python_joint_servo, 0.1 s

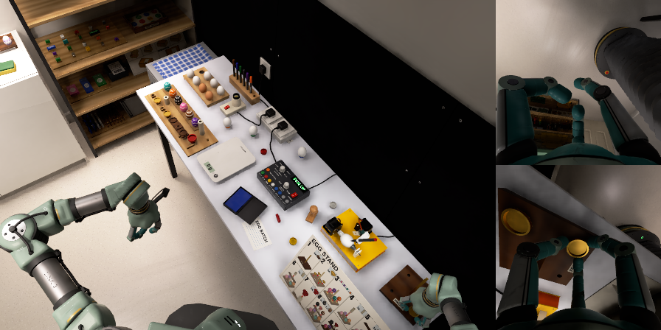R joints 60 76 -88 79 -112 73 28, 389 -587 33, 0 -1 -100, -71 71 -1, 35, tips 0 -26 146, 22 11 146, -23 13 146. L joints 102 61 -97 119 -118 110 -68, 419 299 267, 0 0 -100, -1 -100 0, 10, tips 0 0 147, 16 -10 109, -16 -10 108. Torso joints 396. Base. Camera -52 -101 1362, 57 11 -81, 18 -98 0
right.servo_j([1.042, 1.334, -1.533, 1.371, -1.963, 1.267, 0.480])
right.gripper.move(0.035)
right.move_thumb(0.000, -0.026, 0.146)
right.move_index(0.022, 0.011, 0.146)
right.move_middle(-0.023, 0.013, 0.146)
left.servo_j([1.784, 1.059, -1.693, 2.074, -2.067, 1.912, -1.184])
left.gripper.move(0.010)
left.move_thumb(0.000, 0.000, 0.147)
left.move_index(0.016, -0.010, 0.109)
left.move_middle(-0.016, -0.010, 0.108)
torso.move(0.396)
base.move(0.000, 0.000, 0.000)

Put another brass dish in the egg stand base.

right.gripper.move(0.041)
right.move_thumb(0.000, -0.029, 0.147)
right.move_index(0.025, 0.013, 0.146)
right.move_middle(-0.025, 0.015, 0.146)
left.move_index(0.016, -0.010, 0.108)
left.move_middle(-0.017, -0.010, 0.108)
